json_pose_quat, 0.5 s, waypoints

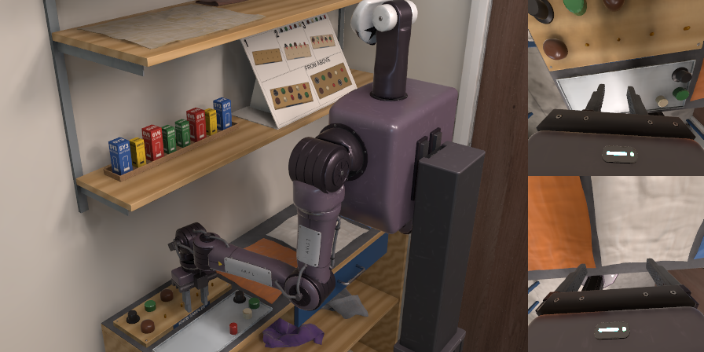R 392 -265 922, 0 0 -100, 0 -100 0, 110. L 446 248 899, 0 0 -100, -23 -97 0, 40. Base. Camera -575 1154 1966, 58 -68 -45, -76 -64 -1
{"right": {"position": [0.392, -0.265, 0.922], "rotation": [0.000, -1.000, 0.000, 0.001], "gripper": 0.110}, "left": {"position": [0.446, 0.248, 0.899], "rotation": [0.001, -0.993, 0.117, -0.002], "gripper": 0.040}, "base": [0.000, 0.000, 0.000]}

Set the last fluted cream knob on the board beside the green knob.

{"left": {"position": [0.367, 0.142, 0.888], "rotation": [0.002, -0.972, 0.235, 0.000], "gripper": 0.037}}
